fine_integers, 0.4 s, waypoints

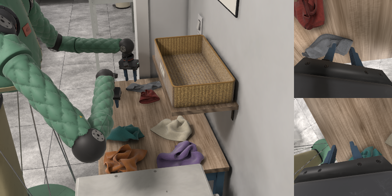R 481 10 901, 9 37 -93, 97 -25 -1, 43. L 604 349 857, 7 -3 -100, -89 44 -7, 43. Base. Camera 495 -1550 1871, 9 85 -52, 99 -12 -3
48068,996,90124,-22692,-17517,-4410,4250,60368,34875,85690,-16355,26339,-980,4287,0,0,0

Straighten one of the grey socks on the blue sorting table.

48065,1011,90120,-22694,-17516,-4408,4250,59161,37644,82195,-15667,26129,-2289,4287,-2,-1,2
